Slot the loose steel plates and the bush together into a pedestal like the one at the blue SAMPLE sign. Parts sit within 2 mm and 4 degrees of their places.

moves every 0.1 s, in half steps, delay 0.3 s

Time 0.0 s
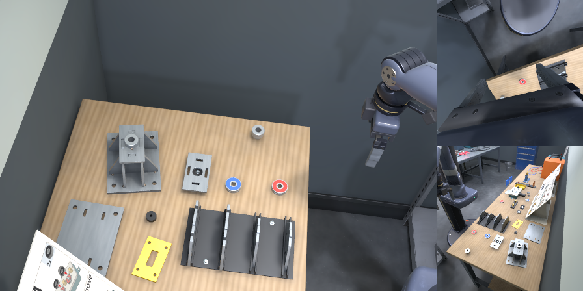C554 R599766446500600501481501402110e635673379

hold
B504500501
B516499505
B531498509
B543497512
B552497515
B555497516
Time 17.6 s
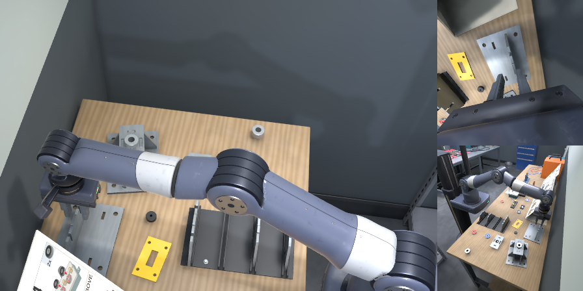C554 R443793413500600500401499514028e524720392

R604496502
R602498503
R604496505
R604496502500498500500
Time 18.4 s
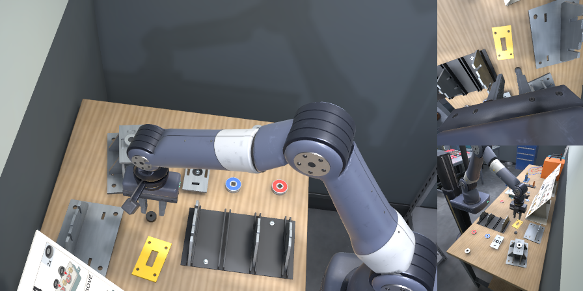C554 R486791414499600500401499512028e553687390

R548520502
R523520501500500500500
R507514501
R503506500
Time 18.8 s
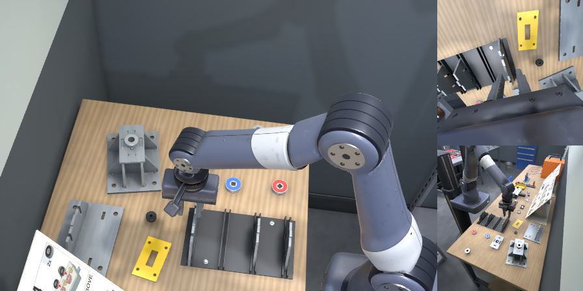C554 R502794415500600500401500511028e562682389

hold
hold
hold
hold
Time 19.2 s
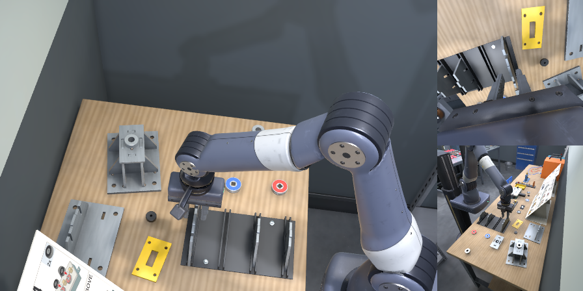C554 R503796415500600500401500511028e561683389

R500500500
R500502500
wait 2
R502522501
R502544501
R500554500
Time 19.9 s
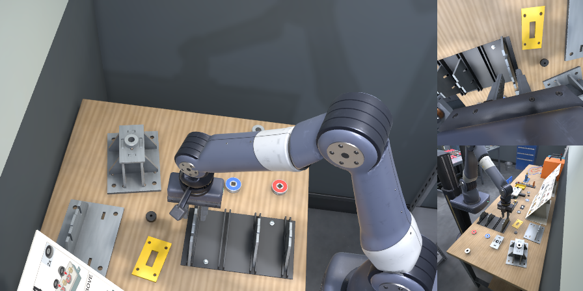C554 R503797415500600500401500511028e561683389

R500550500
R503538500
R503524500
R502510501
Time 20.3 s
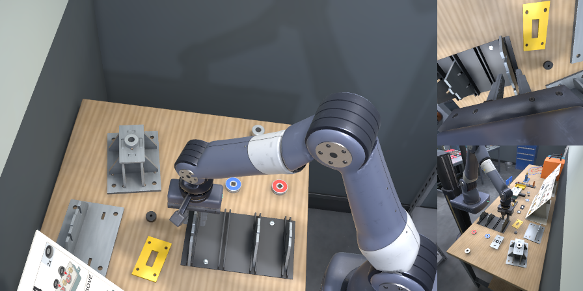C554 R503806415500600500401500511028e555687392

hold
hold
R501498498500500500472
hold
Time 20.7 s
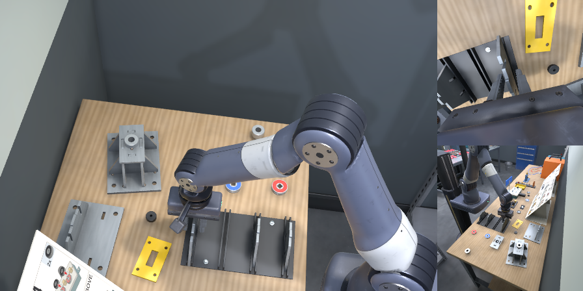C554 R503811415500600500401500511028e553688393

hold
hold
hold
hold
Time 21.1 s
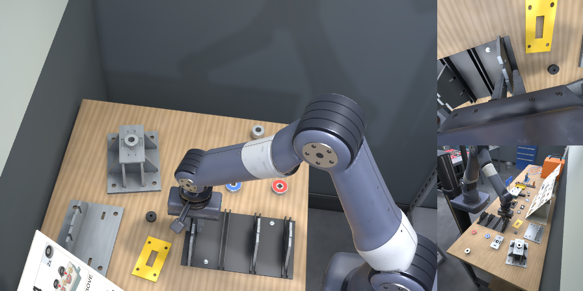C554 R503811415500600500401500511007e553688393

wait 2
R502480501
R502460501
R500446500
R500446500
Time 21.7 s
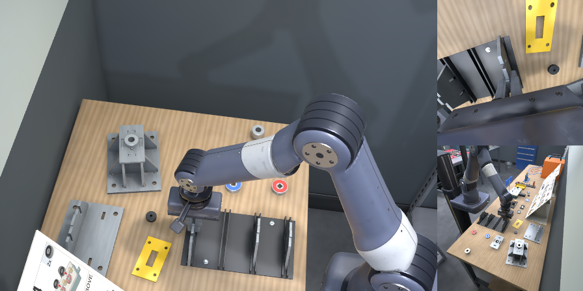C554 R503810415500600500401500511006e554688393

R500458500
R502474501
hold
R500494500
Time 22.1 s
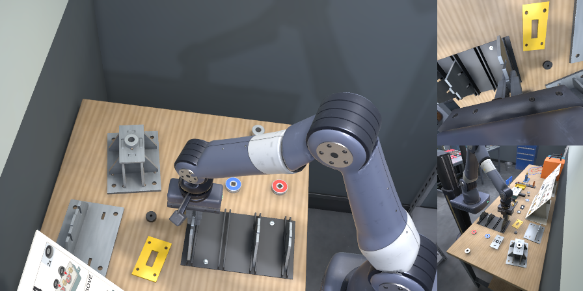C554 R503800415500600500401500511006e559684390

hold
hold
R500466500
R496434499
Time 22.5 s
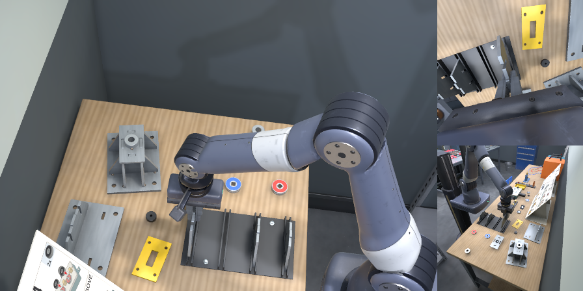C554 R503798415500600500401500511006e560683390

R476420498
R450426497
R422452496500502500500
R405484495
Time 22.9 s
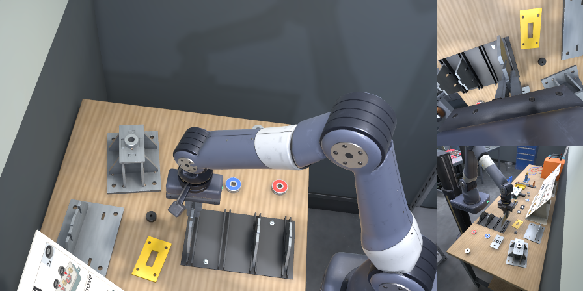C554 R502789415500600500401500511006e564681388

R396496492500502500500
R396498492
R397498494500502503500
R397500494
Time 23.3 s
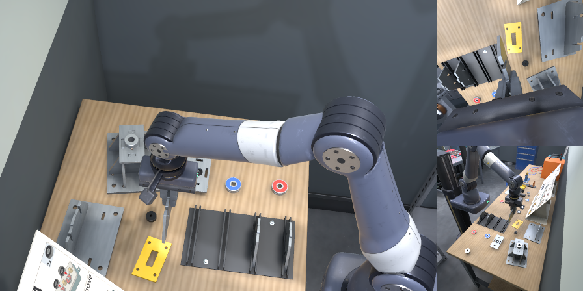C554 R483781414501600500401501512006e552688389

R399506492
R406518493502502501500
R432550497
R464578498
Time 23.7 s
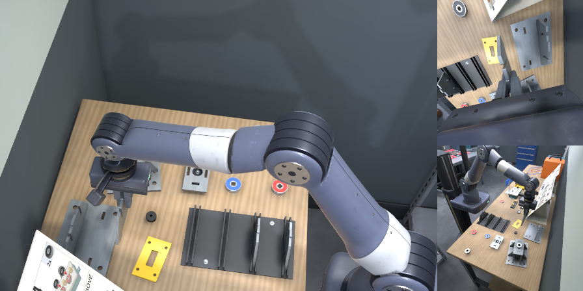C554 R460782412500600500401500513006e536702390

R486586501
R497574500
R503552500499500502500
R503528500
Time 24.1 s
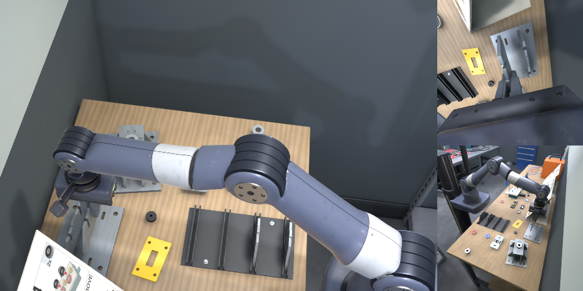C554 R447795411500600500401500514006e526716391

R502508501
hold
hold
R503496500
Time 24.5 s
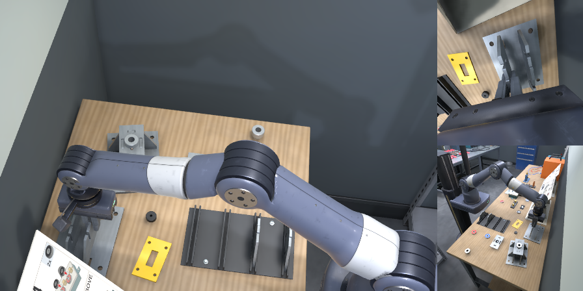C554 R447806411500600500401500514006e524719392

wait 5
R502500501
R502504501
R502508501
R503508500
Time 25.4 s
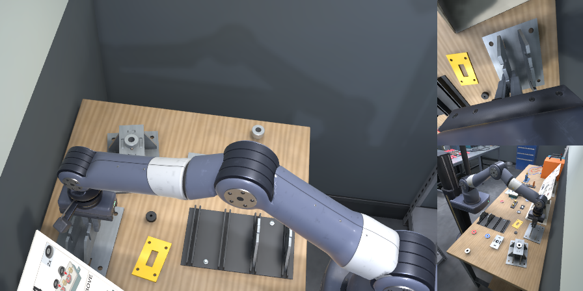C554 R447806411500600500401500514006e524719392

R503508500
R503508500
R503510500
R502512501
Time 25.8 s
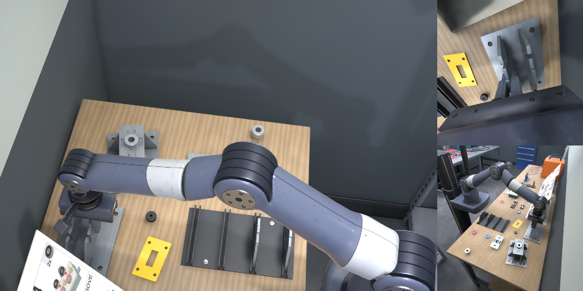C554 R447809412500600500401500514006e523720392

hold
hold
R502502501500500500522
R500500500
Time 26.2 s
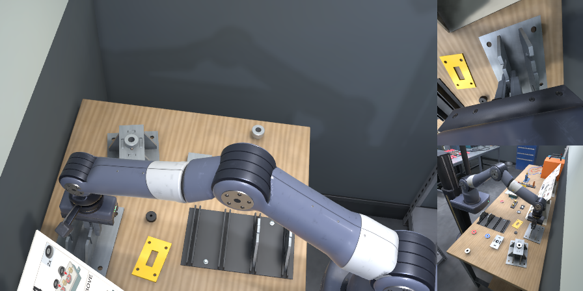C554 R447811412500600500401500514006e523721392

hold
R503496500
hold
hold
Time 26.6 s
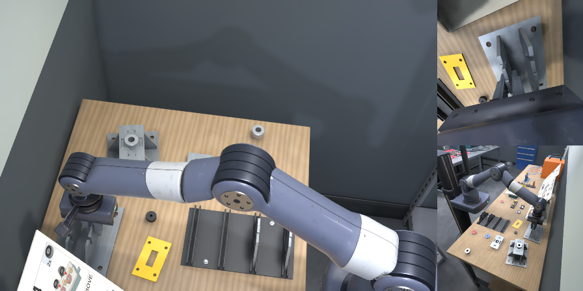C554 R447812412500600500401500514021e523721392

hold
hold
R503468500
R506434500
R521416500
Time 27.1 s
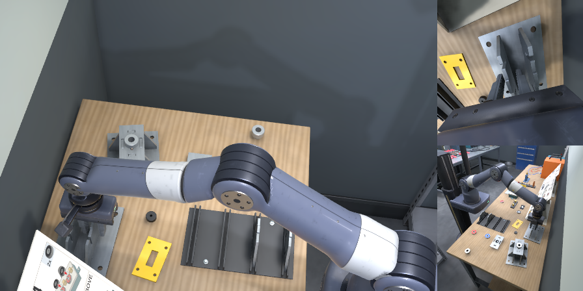C554 R447811412500600500401500514028e523721392

R543420500
R574444500
R596472498
R609488499500498500500
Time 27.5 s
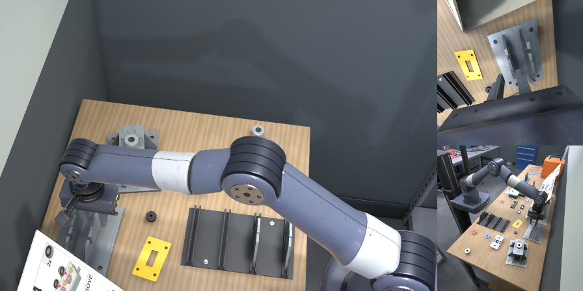C554 R452796411500600500401500514028e529710391

R609496499
R609498499
R610498497
R608498497
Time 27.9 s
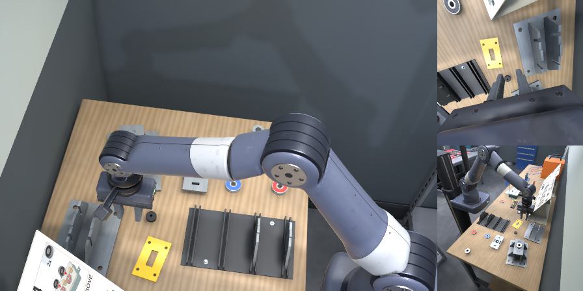C554 R474792411499600500401499513028e545693389

R609498499
R608498497501498498500
R606498499
R609498499
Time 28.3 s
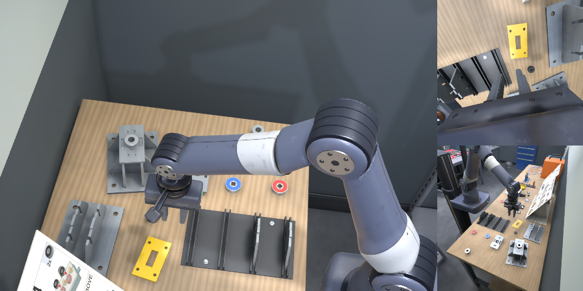C554 R498792410499600500401499513028e561682387

R609498499498500499500
R609498499
R606498499
R608500497501498498500
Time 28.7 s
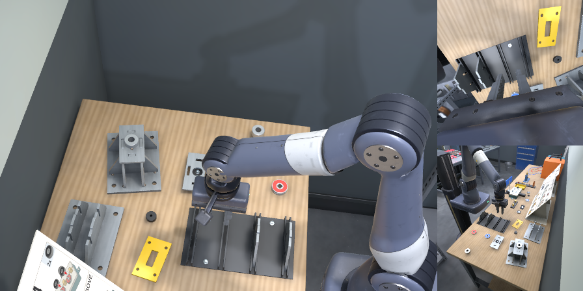C554 R521792410499600500401499512028e577676383

R605502498
R596512498
R579522500
R548526499
